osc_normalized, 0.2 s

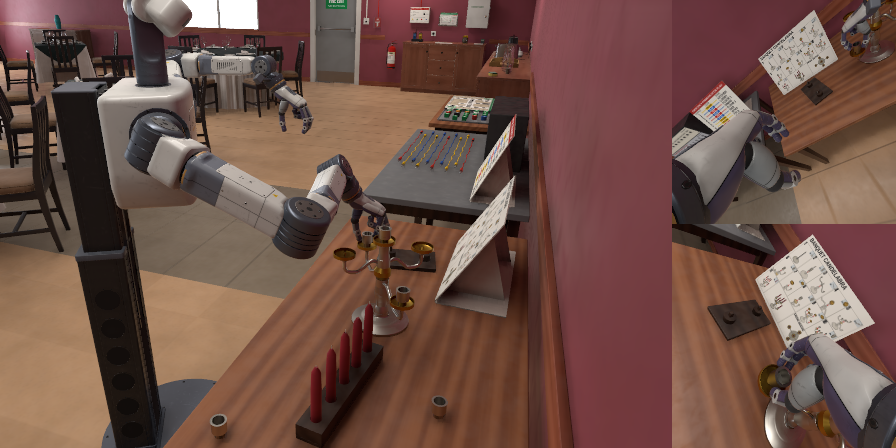R 572 -58 177, -1 -1 -100, 99 11 -1, 33, tips 15 22 124, 24 70 125, 6 71 125, -10 43 57, -22 41 52. L 430 400 373, 0 0 -100, -91 42 0, 55, tips 15 -12 125, 24 -82 125, 6 -82 126, -10 -40 66, -21 -39 59. Base. Camera 222 -1291 769, 19 90 -40, 98 -20 2

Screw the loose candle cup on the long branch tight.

[-0.004, 0.001, 0.000, 0.000, -0.003, 0.587, 0.27, -0.002, 0.005, 0.006, 0.000, 0.000, 0.000, 0.000, -0.009, 0.004, 0.000, -0.007, 0.010, -0.006, 0.000, 0.012, 0.000, 0.000, 0.000, 0.000, 0.000, 0.000, -0.15, 0.000, 0.000, 0.000, 0.000, 0.000, 0.000, 0.000, 0.000, 0.000, 0.000, 0.000, 0.000, 0.000, 0.000, 0.000, 0.000, 0.000, 0.000]
